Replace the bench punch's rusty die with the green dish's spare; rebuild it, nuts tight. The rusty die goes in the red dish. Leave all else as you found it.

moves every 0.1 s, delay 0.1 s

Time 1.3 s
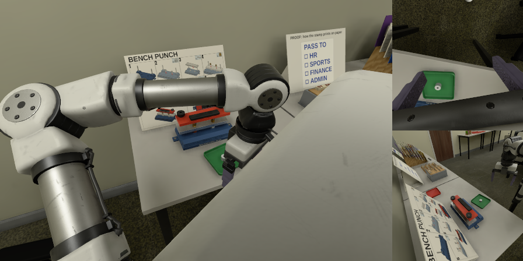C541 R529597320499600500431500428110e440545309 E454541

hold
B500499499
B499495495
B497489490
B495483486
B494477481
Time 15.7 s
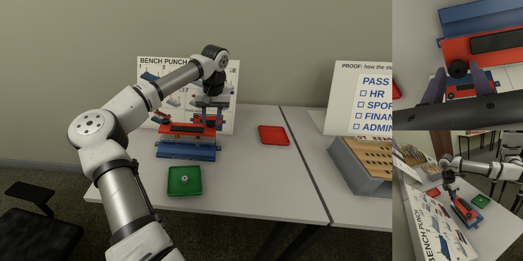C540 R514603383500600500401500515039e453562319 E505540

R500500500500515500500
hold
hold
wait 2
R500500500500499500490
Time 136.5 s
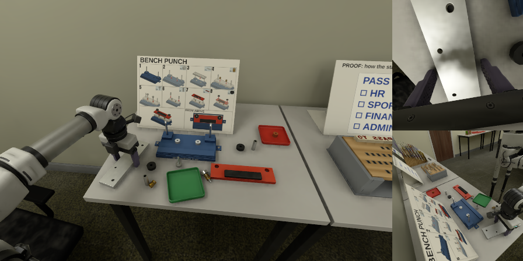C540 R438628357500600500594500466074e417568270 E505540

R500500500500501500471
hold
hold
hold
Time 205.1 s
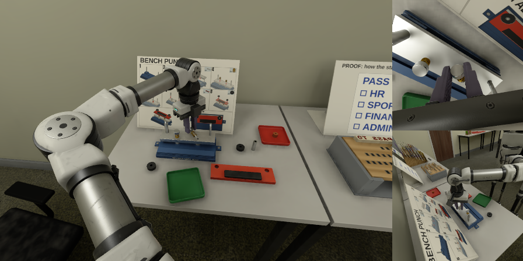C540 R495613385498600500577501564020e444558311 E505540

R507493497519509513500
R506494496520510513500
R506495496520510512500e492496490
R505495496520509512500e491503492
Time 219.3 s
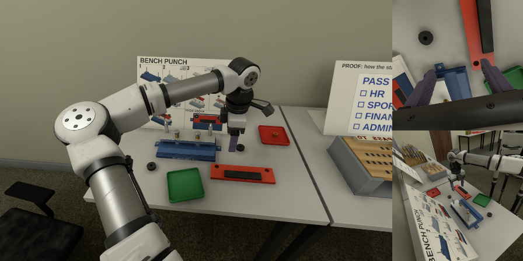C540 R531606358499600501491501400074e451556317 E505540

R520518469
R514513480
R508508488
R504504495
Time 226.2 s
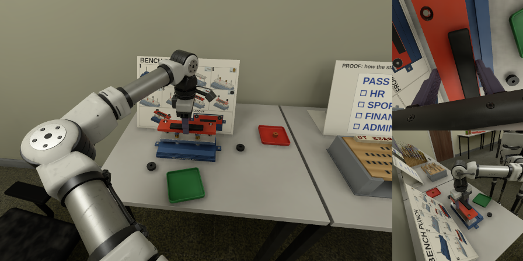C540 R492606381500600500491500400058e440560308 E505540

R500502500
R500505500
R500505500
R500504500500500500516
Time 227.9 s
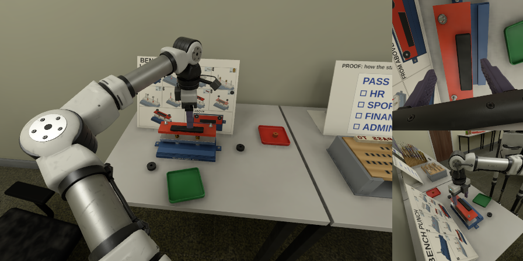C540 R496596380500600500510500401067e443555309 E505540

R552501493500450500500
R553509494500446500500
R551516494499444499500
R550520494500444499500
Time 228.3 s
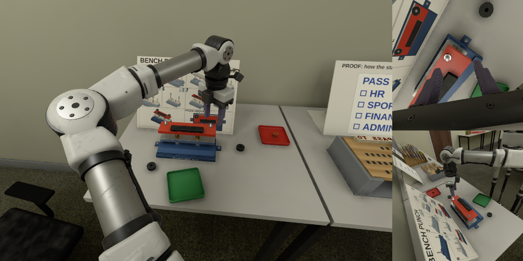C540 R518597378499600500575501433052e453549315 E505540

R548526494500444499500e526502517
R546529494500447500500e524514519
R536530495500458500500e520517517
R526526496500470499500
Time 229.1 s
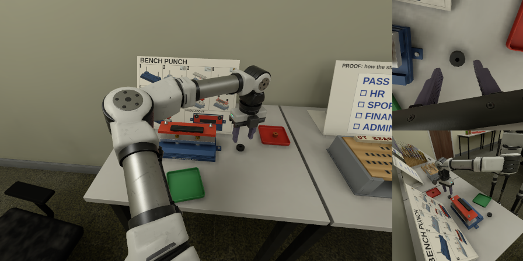C540 R543616375499600500595501530052e468553326 E505540

hold
hold
R499509500500500500494
R499518500
R499523501
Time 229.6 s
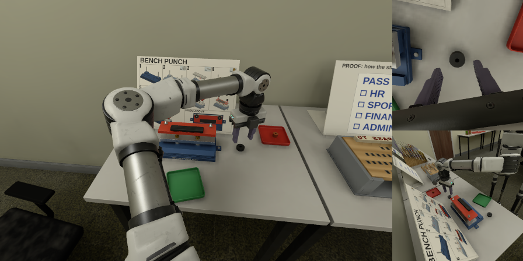C540 R543617375500600500595500530052e468554326 E505540

R499522501
R500517500
R500510499
R500504500
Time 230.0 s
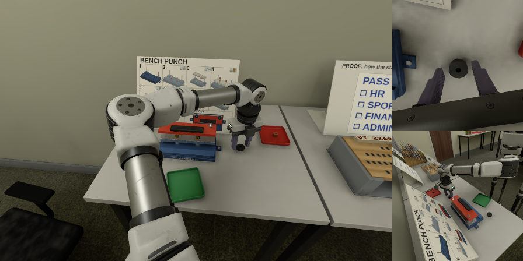C540 R542626375500600500595500530046e468558327 E505540

hold
hold
R500500500500500500479
hold
hold
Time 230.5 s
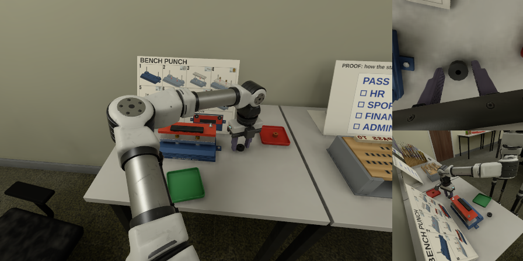C540 R542627375500600500595500530046e468558327 E505540

hold
hold
hold
hold
R500500500500500500490
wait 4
R499490500500496500500
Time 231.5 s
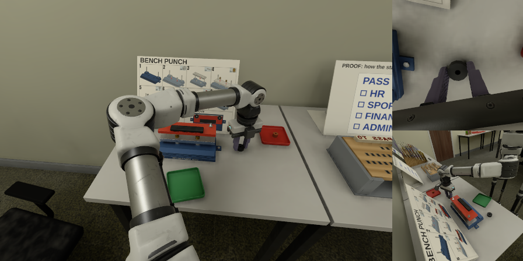C540 R542627375500600500595500530031e468558327 E505540

R497479501500489500500
R488467503500474500500
R480462505500459500500e490479488
R474462507500450499500e485488488
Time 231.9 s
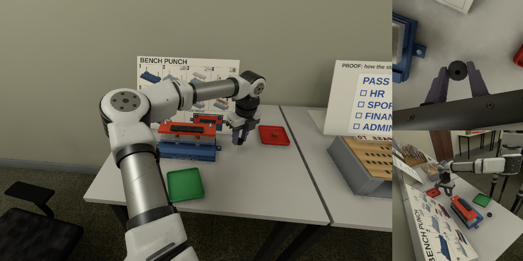C540 R539617376500600500584500554031e467554325 E505540

R470467509499447500500e485493489
R468471509499447500500e484497490
R467472509499448500500e487491489
R467474509500452500500e489486487
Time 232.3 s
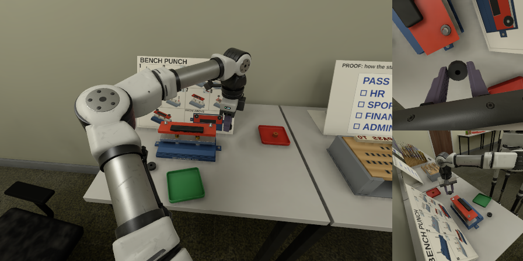C540 R526603379500600500523500597031e460549320 E505540

R468476509500458500500
R476483507500470500500
R484489505499482500500
R492495502499492501500
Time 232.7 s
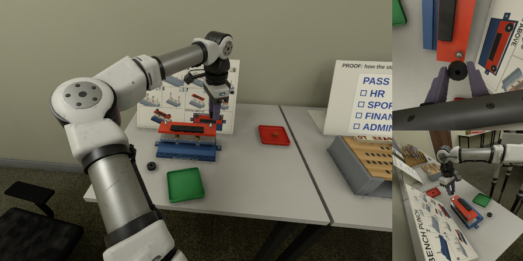C540 R515594383500600500469500595031e456544315 E505540

hold
hold
hold
hold
R500507500
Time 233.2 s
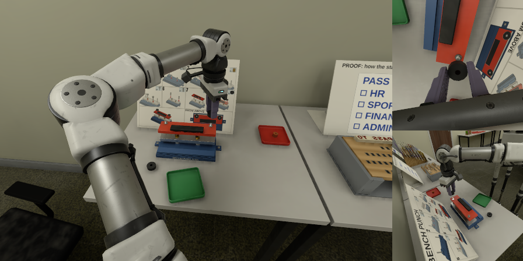C540 R513593383500600499465500594031e456543314 E505540

R499513500
R499516501
R500514501
R500511500
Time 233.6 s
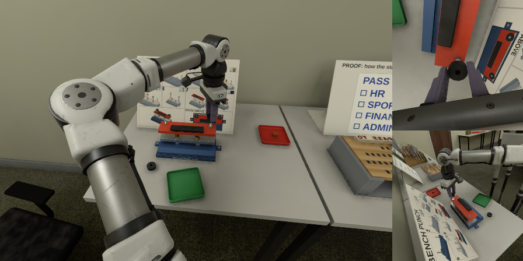C540 R513598383500600499465500594031e456544315 E505540

R500509500
R500506500
R500504500
R500502500
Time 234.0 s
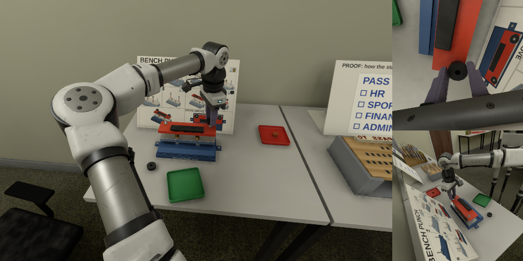C540 R513602383500600499466500594031e455546315 E505540

R500501500
hold
hold
R500502500
R500503500501504500500
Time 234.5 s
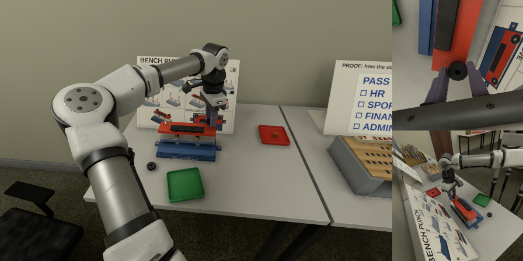C540 R513602383500600499466500594031e455546315 E505540

R500503500501525500500
R500501500500547500500
R500501500500558500500
R500501500500561500500
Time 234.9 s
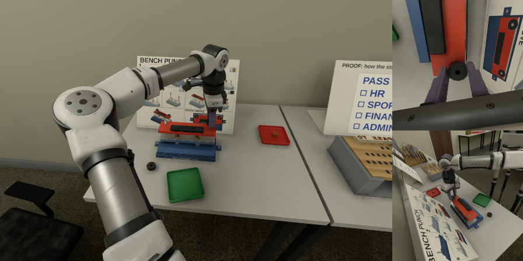C540 R513603383500600500500500600031e454549316 E505540

R500501500500561500500
R500501500500561500500
R500501500500561500500
R500501500501561500500
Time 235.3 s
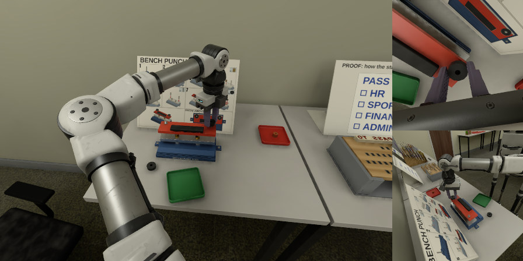C540 R513603383500600500577500563031e453554317 E505540

R500501500501561500500
R500501500500561500500
R500501500500562500500
R500501500500562500500
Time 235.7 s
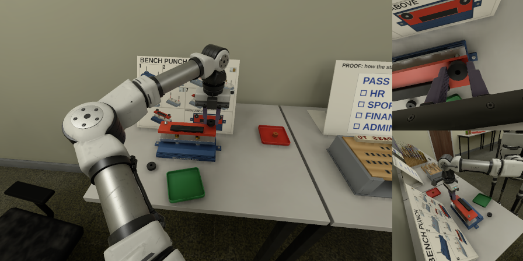C540 R514603383500600500598500479031e453558319 E505540

R500501500500561500500
R500501499501561500500
R500501499501561500500
R500501499500561500500e499498499
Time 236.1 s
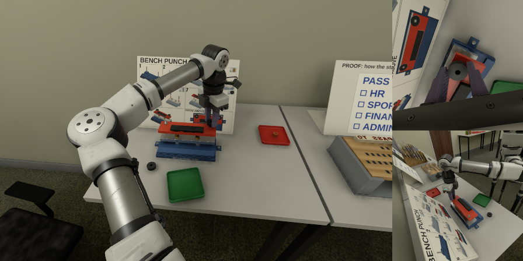C540 R514603383500600500544500410031e453561319 E505540

R500501499501561500500
R499501499501561500500
R499501499501561500500
R499501499501561500500e499498499
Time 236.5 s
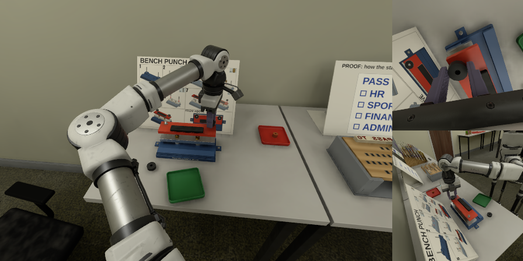C540 R514604383500600500458500409031e453562319 E505540

R499501499501561500500e499494498
R499501499501561500500
R499501499500561500500
R499501500500557500515
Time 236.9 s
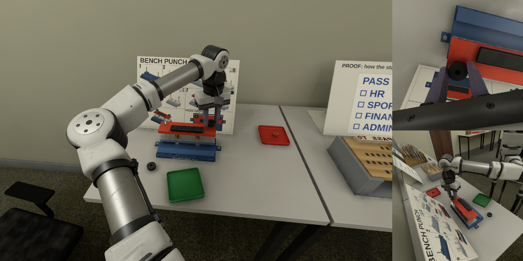C540 R514604383500600500403500476031e452562319 E505540

R499501500500536500508
R499501500500510500500
R499501500500478500500
R500501500500453500500
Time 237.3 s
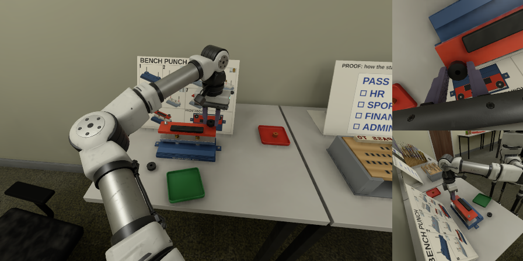C540 R513604383500600500404500528035e452564320 E505540

R500499500500442500500
R500499500500440500500
R500500500500440499500
R501500500499440499500
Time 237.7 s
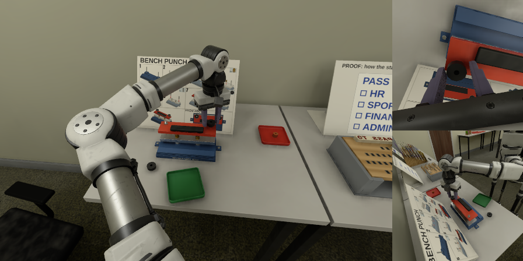C540 R513604383500600500411500454039e452561319 E505540

R500499500499439500500
R501499500500439500500
R500499500500440500500
R500500500500440499500
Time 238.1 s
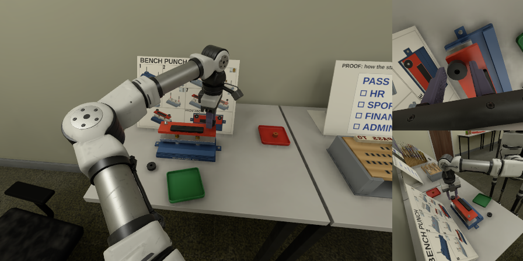C540 R513604383500600500480500402039e453557318 E505540

R500500501500440499500
R500500500500440500500
R500499500499439500500
R501500500499439500500
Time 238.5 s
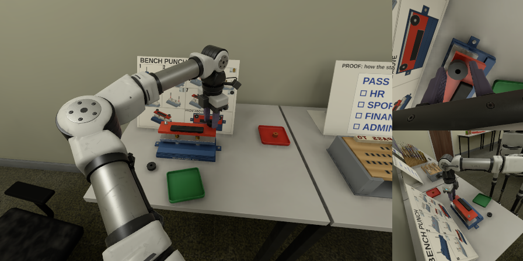C540 R513604383500600500563500422039e453552317 E505540

R500500500500440500500e501494498
R500500500500440500500e500498499
R500500500500440499500
R500500500500440500500e499503501
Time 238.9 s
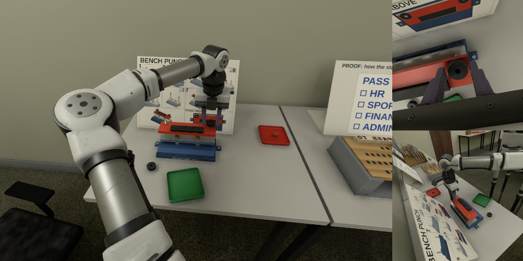C540 R513604383500600500600500499039e454549316 E505540

R500499500500440500500
R500500500500439500500e501499500
R500500500499439500500e500502500
R500500500499440499500
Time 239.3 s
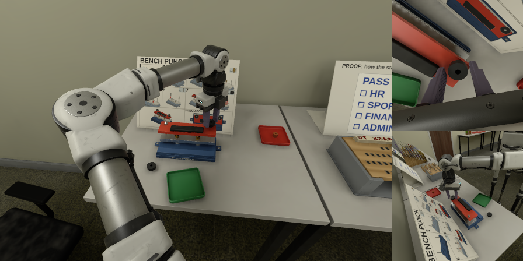C540 R513604383500600500564500577039e454549316 E505540

R500500501500440500500
R500500500500444500483
R501500500500464500500
R500500500500486500500
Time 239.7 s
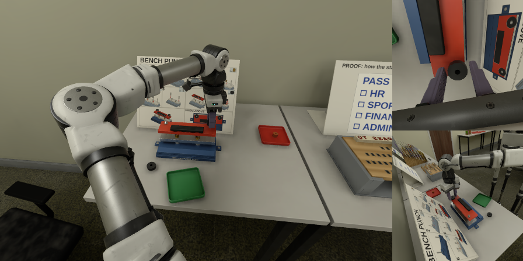C540 R513603383500600500483500599039e455545315 E505540

hold
hold
hold
hold
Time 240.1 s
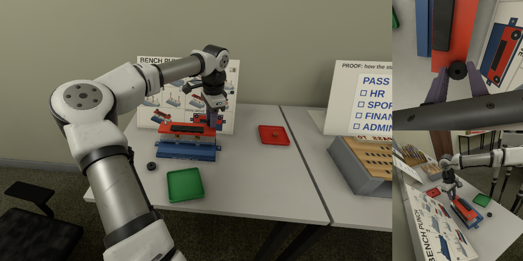C540 R514603383500600500471500596031e455544315 E505540

hold
R500500500500525500500
R500500500500550500500e496515505
R500500500500560500500
R500500500500560500500
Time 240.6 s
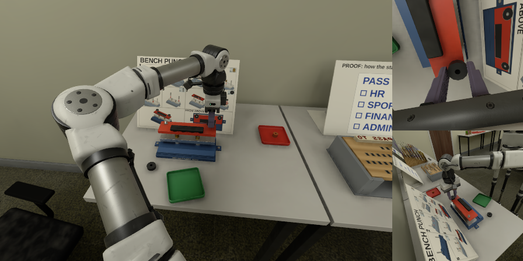C540 R514604383500600500517500599031e454547315 E505540

R500500500500561500500
R499500500501561500500
R499500500501561500500
R499500500501561500500
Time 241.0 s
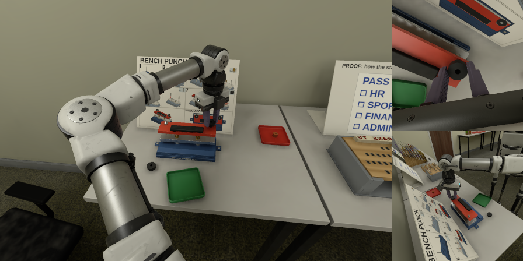C540 R513604383500600500587500549031e453553317 E505540

R500500500501561500500
R500500500501561500500
R500500500500561500500
R499500500500561500500
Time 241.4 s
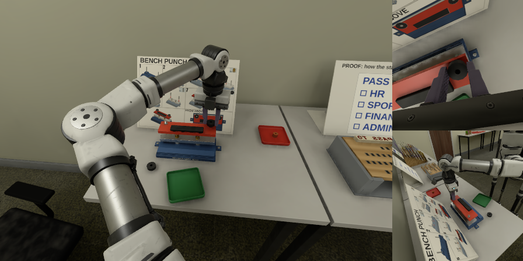C540 R514604383500600500593500463031e453557318 E505540

R499500500501561500500
R499500500501561500500
R500500500500561500500
R500500500501561501500e501501501
